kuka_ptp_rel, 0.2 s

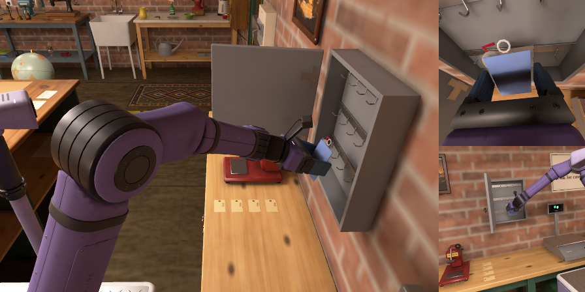R joints -37 22 15 101 80 -43 -66, 790 390 419, 93 13 -35, 14 -99 1, 74. Camera 531 -262 889, 1 84 -55, 100 -1 0

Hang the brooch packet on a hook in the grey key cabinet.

PTP_REL {A1 0.24, A2 0.11, A3 0.01, A4 -1.35, A5 1.17, A6 0.39, A7 -1.80}
GRIP(66.3)
